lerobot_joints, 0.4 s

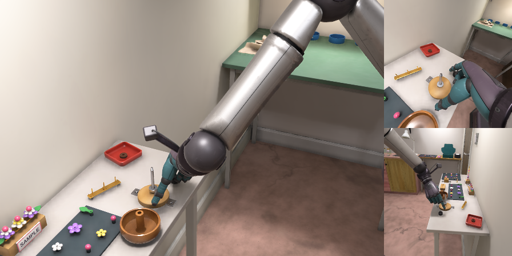R joints 9 51 27 93 95 -61 -10, 639 -31 42, 47 -2 -88, -5 -100 0, 69, tips 16 -10 124, 15 104 124, 6 44 74, -10 40 66, -21 39 60. Torso joints 659. Camera 507 717 640, 7 -86 -51, -100 -8 0
{"j1.pos": 8.5, "j2.pos": 51.2, "j3.pos": 26.6, "j4.pos": 92.8, "j5.pos": 95.5, "j6.pos": -60.8, "j7.pos": -10.2, "grip.pos": 72, "thumb_x.pos": 16.2, "thumb_y.pos": -10.2, "thumb_z.pos": 123.6, "index_x.pos": 15.2, "index_y.pos": 103.6, "index_z.pos": 124.3, "middle_x.pos": 6.3, "middle_y.pos": 43.7, "middle_z.pos": 74.0, "ring_x.pos": -9.6, "ring_y.pos": 40.3, "ring_z.pos": 66.1, "little_x.pos": -20.9, "little_y.pos": 39.4, "little_z.pos": 59.7, "t1.pos": 659.3}

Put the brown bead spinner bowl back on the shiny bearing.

{"j1.pos": 9.2, "j2.pos": 48.5, "j3.pos": 27.7, "j4.pos": 92.9, "j5.pos": 97.6, "j6.pos": -61.7, "j7.pos": -13.0, "grip.pos": 57, "thumb_x.pos": 14.7, "thumb_y.pos": -0.7, "thumb_z.pos": 124.2, "index_x.pos": 15.0, "index_y.pos": 93.9, "index_z.pos": 125.6, "middle_x.pos": 6.3, "middle_y.pos": 43.8, "middle_z.pos": 73.7, "ring_x.pos": -9.7, "ring_y.pos": 40.3, "ring_z.pos": 66.1, "little_x.pos": -21.6, "little_y.pos": 39.1, "little_z.pos": 58.9, "t1.pos": 659.3}
